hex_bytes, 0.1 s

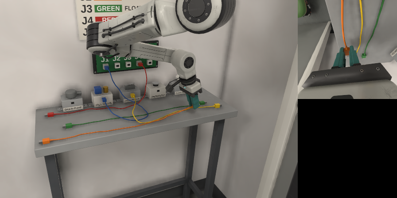R 207 470 972, 30 94 17, -48 0 88, 17. Base. Camera 1371, 1 42 91, 100 -2 0

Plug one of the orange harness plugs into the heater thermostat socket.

80D85078F7B3800730FFF800800800
